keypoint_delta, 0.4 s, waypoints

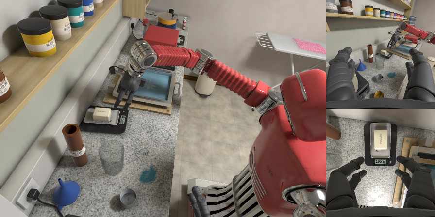R -98 594 609, -34 94 -1, -2 0 100, 73, tips 18 -45 147, 18 45 147, -18 44 147, -18 -44 147. L 62 424 118, -53 7 85, 85 0 53, 126, tips 18 74 147, 18 -74 147, -18 -74 147, -18 74 147. Camera 746, 9 72 69, 99 -13 0

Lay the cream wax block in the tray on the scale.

done
